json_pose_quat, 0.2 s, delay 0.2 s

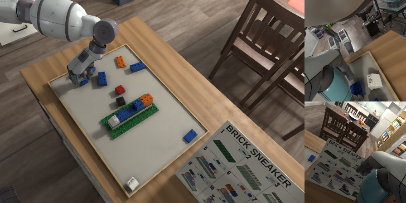R 671 -452 365, 0 0 -100, 100 0 0, 119, tips 21 -14 152, 30 130 154, 6 130 155. L 668 265 30, -3 -1 -100, 99 17 -3, 15, tips 22 -32 153, 23 -81 155, 9 -54 92. Base. Camera 505 -319 848, 37 36 -85, 82 -56 12
{"right": {"position": [0.671, -0.452, 0.365], "rotation": [0.000, 0.707, 0.707, 0.000], "gripper": 0.119, "thumb": [0.021, -0.014, 0.152], "index": [0.030, 0.130, 0.154], "middle": [0.006, 0.130, 0.155]}, "left": {"position": [0.668, 0.265, 0.030], "rotation": [0.010, -0.645, -0.764, 0.012], "gripper": 0.015, "thumb": [0.022, -0.032, 0.153], "index": [0.023, -0.081, 0.155], "middle": [0.009, -0.054, 0.092]}, "base": [0.000, 0.000, 0.000]}

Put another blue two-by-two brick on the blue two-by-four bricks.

{"left": {"position": [0.668, 0.264, 0.043], "rotation": [0.010, -0.642, -0.767, 0.012], "gripper": 0.000, "thumb": [0.024, -0.059, 0.146], "index": [0.028, -0.055, 0.147], "middle": [0.009, -0.054, 0.086]}}
